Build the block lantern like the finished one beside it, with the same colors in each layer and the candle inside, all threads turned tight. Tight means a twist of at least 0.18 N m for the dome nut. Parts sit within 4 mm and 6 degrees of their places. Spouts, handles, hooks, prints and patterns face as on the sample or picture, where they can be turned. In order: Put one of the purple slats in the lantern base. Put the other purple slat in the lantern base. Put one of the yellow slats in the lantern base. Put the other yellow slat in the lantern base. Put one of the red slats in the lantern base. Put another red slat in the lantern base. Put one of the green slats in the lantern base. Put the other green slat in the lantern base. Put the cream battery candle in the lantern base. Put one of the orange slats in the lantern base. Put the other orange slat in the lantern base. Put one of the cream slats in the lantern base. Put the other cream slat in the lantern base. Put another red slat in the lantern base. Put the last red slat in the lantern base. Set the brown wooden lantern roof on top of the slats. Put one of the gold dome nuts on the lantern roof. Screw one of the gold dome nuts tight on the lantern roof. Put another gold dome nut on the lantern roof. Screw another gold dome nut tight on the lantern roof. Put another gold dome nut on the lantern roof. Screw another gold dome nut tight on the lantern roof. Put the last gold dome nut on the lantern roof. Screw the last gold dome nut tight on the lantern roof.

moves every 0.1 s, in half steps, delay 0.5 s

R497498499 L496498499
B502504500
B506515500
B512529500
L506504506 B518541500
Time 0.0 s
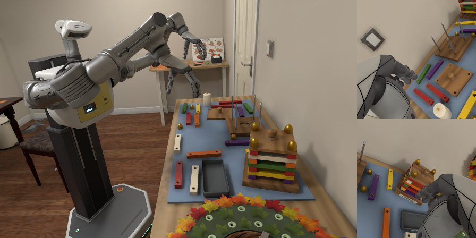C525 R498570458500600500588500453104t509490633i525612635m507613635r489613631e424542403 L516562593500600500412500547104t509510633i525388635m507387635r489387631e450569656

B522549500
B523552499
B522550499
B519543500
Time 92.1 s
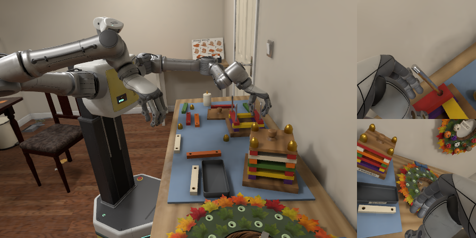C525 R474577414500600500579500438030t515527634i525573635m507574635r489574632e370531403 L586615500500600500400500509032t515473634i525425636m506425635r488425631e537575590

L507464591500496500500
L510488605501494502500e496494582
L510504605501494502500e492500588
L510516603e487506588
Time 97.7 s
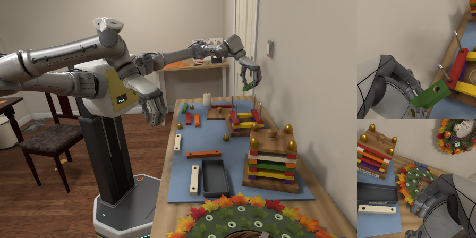C525 R474577414500600500579500438030t515527634i525573635m507574635r489574632e370531403 L584593538500600501427500569019t516467634i525432635m507432635r489433632e528559635

L476488441500536500500t502479493
L475490437498538501500t502479493
L474492435498538501500t502479493r500505498e514500438
L475496430500538500500t502479493
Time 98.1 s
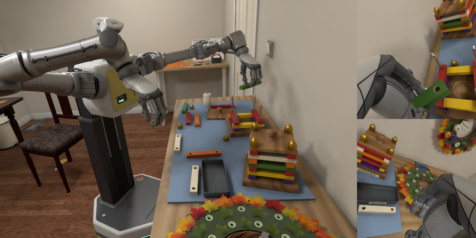C525 R474577414500600500579500438030t515527634i525573635m507574635r489574632e370531403 L580589527500600500447500585019t516467634i525432635m507432635r489433631e531559628

L473500427499536498500t502479493
L473502427499534498500t502479493r500504499
L475504432500530500500t502479493
L478504446498520501500t502479493
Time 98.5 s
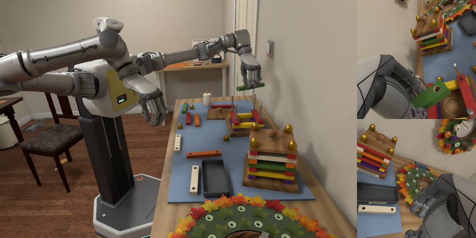C525 R474577414500600500579500438030t515527634i525573635m507574635r489574632e370531403 L576587513500600500473500596019t516467634i525432635m507432635r489433632e535559617

L485504465498510501500t502479493
L490502484t502479493r500505498
Lt502479494
Lt502479494
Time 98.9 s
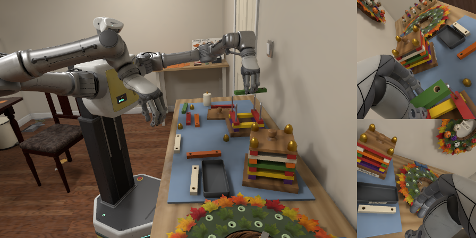C525 R474577414500600500579500438030t515527634i525573635m507574635r489574632e370531403 L570588495500600501502499600019t516467634i525432635m507432635r489433632e537560597

Lt502479493m500504499r500504499
Lt502479493
Lt502479493
L499498504t502479493r500505498
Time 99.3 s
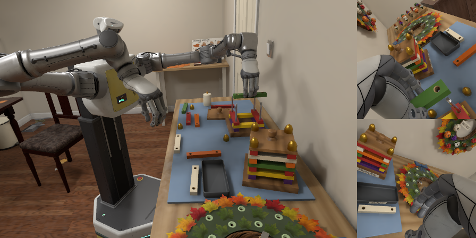C525 R474577414500600500579500438030t515527634i525573635m507574635r489574632e370531403 L568588490500600500507500600019t516467634i525432635m507432635r489433631e537561592

Lt502479493
L499498504t502479493
Lt502479493r500504498
Lt502479493
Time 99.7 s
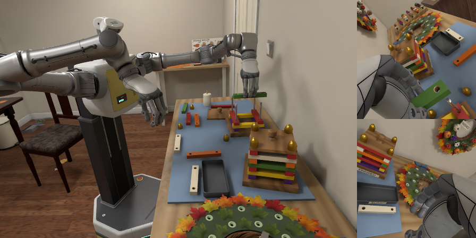C525 R474577414500600500579500438030t515527634i525573635m507574635r489574632e370531403 L568588490500600500506500600019t516467634i525432635m507432635r489433632e537561592

Lt502479493
L497506503t502479493r500503499
L496518506t502479493
L496526506t502479493
L498528505t502479493
